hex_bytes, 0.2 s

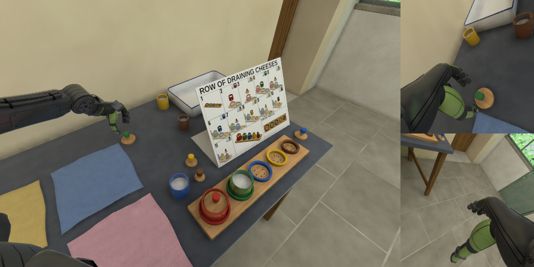R 582 384 -128, 0 100 0, 31 0 95, 96, tips 15 -12 123, 21 106 124, 4 106 125, -13 107 122, -28 104 102. L -309 489 534, 1 100 0, -17 0 -99, 50, tips 15 -15 124, 23 -79 125, 6 -79 125, -10 -40 66, -21 -40 59. Base. Head 18 45. Camera 575, 0 71 71, 100 0 0

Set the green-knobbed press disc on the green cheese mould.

8008008008008008000008008008008008008008008008008008008008008008008058018018008008007B4800800800800800800800800800800800800800800800800800800800800
